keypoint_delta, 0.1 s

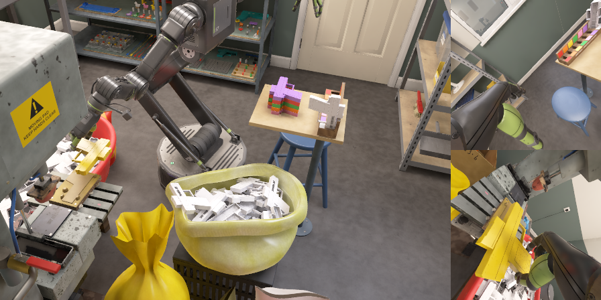R -452 879 1040, -36 91 19, -47 -1 -88, 28, tips 15 17 124, 16 75 125, 6 45 63, -10 43 56, -22 41 51. L 413 712 1863, 0 100 0, -88 0 48, 96, tips 15 12 123, 21 -106 124, 4 -106 125, -13 -107 122, -28 -104 102. Base. Camera 975, 3 65 76, 100 -4 0

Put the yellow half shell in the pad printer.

R477516475496500490508500519t502522496i502478495m500499501r500500500l501500500 L500500500500500500500500500 B500500500
